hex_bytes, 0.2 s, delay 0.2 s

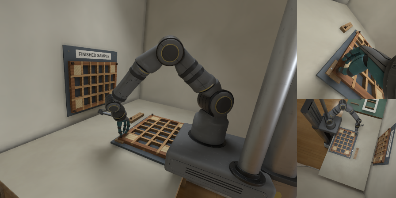R -100 384 687, -1 100 -1, 45 2 89, 21, tips 12 23 104, 20 56 105, 5 56 105. Base. Camera 1236, 2 27 96, 100 -9 0

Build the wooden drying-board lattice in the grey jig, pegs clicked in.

843884762800800800B83800800800800800800800800800800800800
